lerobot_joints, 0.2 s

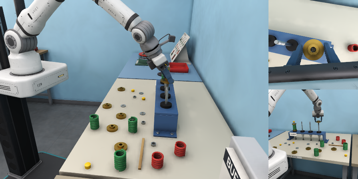R joints -1 45 83 31 28 127, 786 71 233, 45 26 -86, 50 -87 0, 51. Torso joints 591. Base. Camera 928 -724 507, -32 87 -38, 94 35 1
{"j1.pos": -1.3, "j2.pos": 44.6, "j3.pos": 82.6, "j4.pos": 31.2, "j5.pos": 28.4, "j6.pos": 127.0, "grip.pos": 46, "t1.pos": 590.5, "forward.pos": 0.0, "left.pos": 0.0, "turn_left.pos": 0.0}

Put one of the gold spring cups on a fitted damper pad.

{"j1.pos": -1.2, "j2.pos": 44.8, "j3.pos": 82.7, "j4.pos": 31.6, "j5.pos": 28.1, "j6.pos": 126.5, "grip.pos": 33, "t1.pos": 590.6, "forward.pos": 0.1, "left.pos": 0.0, "turn_left.pos": 0.0}
